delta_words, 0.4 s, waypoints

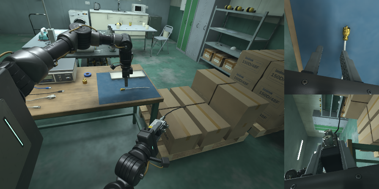R 109 445 395, 53 2 85, 28 94 -20, 30. L -71 505 840, 4 100 1, -10 0 99, 36. Camera 587, 5 58 82, 100 -8 0

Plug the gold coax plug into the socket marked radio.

R right 0 tipaway 0 close 30 L left 13 down 21 away 33 ccw 10 tipleft 2
